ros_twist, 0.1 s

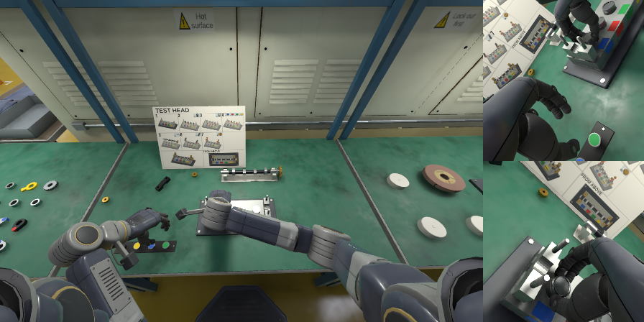R 421 85 68, -1 0 -100, 100 10 -1, 22, tips 15 29 124, 24 66 124, 5 66 125, -10 43 56, -22 42 51. L 319 269 111, -1 0 -100, -87 50 0, 36, tips 15 -21 124, 23 -72 125, 7 -72 125, -10 -40 66, -21 -39 60. Base. Camera 109 0 710, 66 -1 -75, -2 -100 0

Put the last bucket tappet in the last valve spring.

right_twist: {linear: {x: 0.000, y: 0.000, z: 0.000}, angular: {x: 0.00, y: 0.00, z: 0.00}}
right_gripper: {position: 0.008}
right_thumb: {thumb_x: -0.017, thumb_y: -0.005, thumb_z: 0.009}
right_index: {index_x: 0.000, index_y: 0.000, index_z: 0.000}
right_middle: {middle_x: 0.000, middle_y: 0.000, middle_z: 0.000}
right_ring: {ring_x: 0.000, ring_y: 0.000, ring_z: 0.000}
right_little: {little_x: 0.000, little_y: 0.000, little_z: 0.000}
left_twist: {linear: {x: 0.000, y: 0.000, z: 0.000}, angular: {x: 0.00, y: 0.00, z: 0.00}}
left_gripper: {position: 0.036}
left_thumb: {thumb_x: 0.000, thumb_y: 0.000, thumb_z: 0.000}
left_index: {index_x: 0.000, index_y: 0.000, index_z: 0.000}
left_middle: {middle_x: 0.000, middle_y: 0.000, middle_z: 0.000}
left_ring: {ring_x: 0.000, ring_y: 0.000, ring_z: 0.000}
left_little: {little_x: 0.000, little_y: 0.000, little_z: 0.000}
cmd_vel: {linear: {x: 0.000, y: 0.000}, angular: {z: 0.00}}
